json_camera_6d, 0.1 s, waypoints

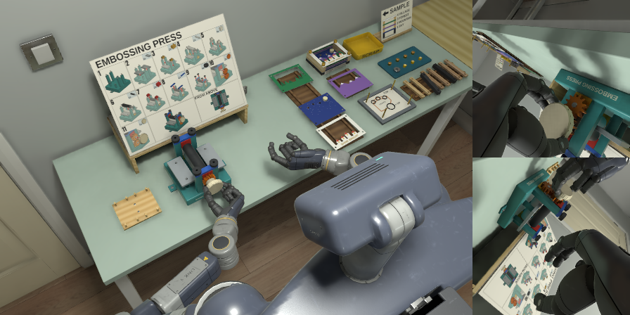R 134 -45 1238, -55 -68 48, -83 50 -25, 47, tips 15 15 124, 24 78 126, 7 78 125, -10 40 66, -21 39 59. L -60 91 1213, -52 -69 50, -74 8 -67, 47, tips 15 -14 124, 25 -75 125, 6 -76 125, -10 -43 56, -22 -42 51. Base. Camera 1124, 0 -59 -81
{"right": {"position": [0.134, -0.045, 1.238], "rotation": [0.074, 0.540, 0.838, -0.829, 0.500, -0.250], "gripper": 0.047, "thumb": [0.015, 0.015, 0.124], "index": [0.024, 0.078, 0.126], "middle": [0.007, 0.078, 0.125], "ring": [-0.010, 0.040, 0.066], "little": [-0.021, 0.039, 0.059]}, "left": {"position": [-0.060, 0.091, 1.213], "rotation": [-0.425, 0.717, 0.553, -0.740, 0.077, -0.668], "gripper": 0.047, "thumb": [0.015, -0.014, 0.124], "index": [0.025, -0.075, 0.125], "middle": [0.006, -0.076, 0.125], "ring": [-0.010, -0.043, 0.056], "little": [-0.022, -0.042, 0.051]}, "base": [0.000, 0.000, 0.000]}

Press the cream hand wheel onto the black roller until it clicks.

{"right": {"position": [0.134, -0.045, 1.238], "rotation": [0.075, 0.540, 0.839, -0.829, 0.501, -0.248], "gripper": 0.047, "thumb": [0.015, 0.016, 0.124], "index": [0.024, 0.078, 0.126], "middle": [0.007, 0.078, 0.125], "ring": [-0.010, 0.040, 0.066], "little": [-0.021, 0.039, 0.059]}, "left": {"position": [-0.057, 0.096, 1.209], "rotation": [-0.429, 0.716, 0.551, -0.740, 0.072, -0.668], "gripper": 0.033, "thumb": [0.018, -0.056, 0.111], "index": [0.022, -0.054, 0.120], "middle": [0.006, -0.057, 0.118], "ring": [-0.011, -0.042, 0.056], "little": [-0.021, -0.041, 0.051]}, "base": [0.000, 0.001, 0.001]}
